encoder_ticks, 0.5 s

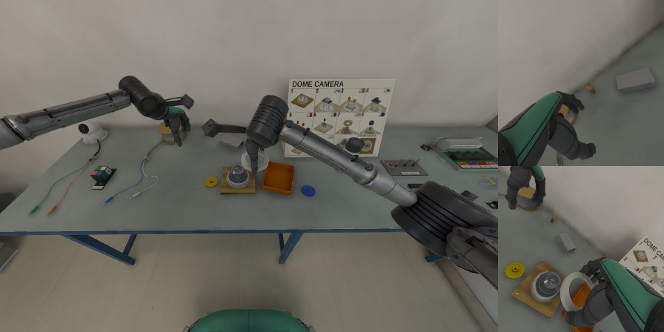R joints 73 24 -61 109 30 -97 63, 550 -15 828, 1 0 -100, 100 2 1, 77, tips 15 2 124, 21 94 126, 4 94 125, -13 89 122, -28 90 109. L joints 102 49 -92 84 63 -56 44, 688 238 810, 0 0 -100, -100 1 0, 67, tips 15 -6 125, 24 -88 126, 6 -88 125, -10 -40 66, -21 -39 60. Torso joints 142. Base. Head 0 32. Camera 203 0 1176, 68 0 -74, 0 -100 0
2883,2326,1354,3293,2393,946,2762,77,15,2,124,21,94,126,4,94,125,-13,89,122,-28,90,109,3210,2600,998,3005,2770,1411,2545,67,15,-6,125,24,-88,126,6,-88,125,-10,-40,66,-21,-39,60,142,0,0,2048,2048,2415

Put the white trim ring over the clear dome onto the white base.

2885,2222,1289,3178,2329,984,2812,62,14,11,124,21,90,126,4,91,126,-13,88,122,-28,90,109,3210,2600,998,3006,2770,1411,2544,67,15,-5,125,24,-88,126,6,-88,125,-10,-41,65,-21,-39,59,142,0,0,2048,2048,2415
